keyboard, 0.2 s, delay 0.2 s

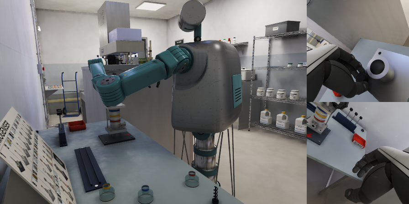R -3 135 1394, 0 100 0, -98 0 -18, 38, tips 14 20 124, 24 73 125, 7 73 125. L -267 186 1094, 0 100 -1, 6 -1 -100, 17, tips 16 -31 124, 24 -63 125, 6 -63 125. Base. Camera 393, -1 18 98, 100 3 0

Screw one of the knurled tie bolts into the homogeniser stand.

L> w1 e26 x7 thumb -1 22 8 index 1 -14 4 middle -1 -13 5
